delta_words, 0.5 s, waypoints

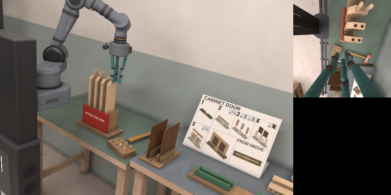R -107 437 1403, -1 100 0, -20 0 98, 22. Base. Camera 1503, 4 34 94, 99 -12 0

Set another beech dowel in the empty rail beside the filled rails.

R right 38 down 112 near 50 cw 1 tipright 1 B500500500
